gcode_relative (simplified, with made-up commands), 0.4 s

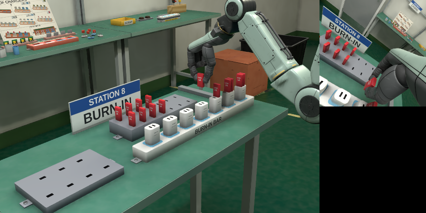R 510 -161 154, 1 0 -100, 94 -35 1, 8, tips 19 36 148, 21 74 150, 9 54 76, -13 50 68. Camera 119 976 540, 40 -84 -38, -91 -42 -3

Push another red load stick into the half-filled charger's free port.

G91 G1 X-36.9 Y-10.0 Z-12.8 A0.1 B-0.1 C-0.5 S0.0
M100 (ring) -1.0 1.9 -0.6
